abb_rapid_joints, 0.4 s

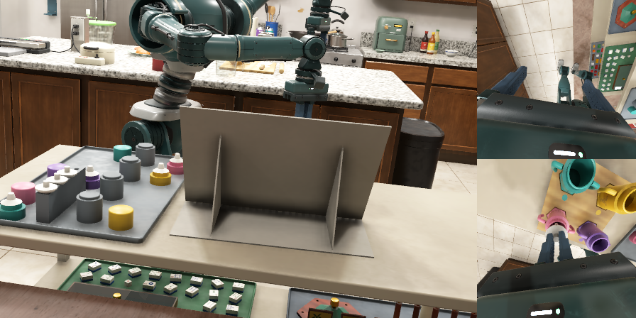R joints 82 38 -81 81 -97 94 77, 540 -224 161, 0 -1 -100, -58 -82 1, 11. L joints -22 127 34 117 123 -80 42, 372 282 310, 0 0 -100, 0 -100 0, 110. Torso joints 449. Base. Camera 1040 -1583 494, -43 85 -29, 88 47 8
T_ROB_R: MoveAbsJ [82.4,38.4,-80.7,80.7,-96.9,93.9,76.9], vmax, fine, tool0;
T_ROB_R: g_MoveTo 10.7;
T_ROB_L: MoveAbsJ [-22.3,127.1,33.7,117.0,123.2,-80.1,42.2], vmax, fine, tool0;
T_ROB_L: g_MoveTo 110.0;
Set_torso [448.7];
Set_base [0.0,0.0,0.0];

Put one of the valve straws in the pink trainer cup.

T_ROB_R: MoveAbsJ [81.1,38.6,-81.1,80.7,-97.7,92.4,76.8], vmax, fine, tool0;
T_ROB_R: g_MoveTo 0.2;
Set_base [0.2,0.0,0.0];
